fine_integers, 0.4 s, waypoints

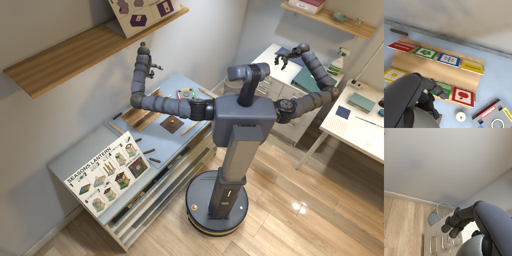R 562 -351 382, 0 0 -100, 92 39 0, 44, tips 16 17 124, 24 76 126, 6 76 125, -10 41 66, -22 39 60. L 515 482 331, 28 -67 -69, 5 -71 71, 54, tips 15 1 124, 15 -94 125, 6 -43 75, -10 -40 66, -21 -39 60. Base. Camera -769 300 1415, 61 -4 -79, -1 -100 4
56151,-35114,38237,-17297,-26214,0,4449,1553,1687,12442,2379,7637,12567,650,7634,12505,-992,4070,6561,-2162,3918,5952,51528,48181,33070,23433,1939,3052,5413,1530,70,12386,1468,-9350,12507,647,-4335,7456,-993,-3999,6577,-2131,-3879,5964,0,0,0

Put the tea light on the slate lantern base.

56204,-34849,38279,-17298,-26219,20,4423,1558,1693,12443,2397,7599,12562,646,7700,12502,-995,4074,6577,-2150,3867,5966,51407,48358,33057,23419,1937,3060,5400,1534,82,12372,1466,-9399,12555,650,-4337,7379,-1001,-4013,6571,-2101,-3886,5917,101,7,1509
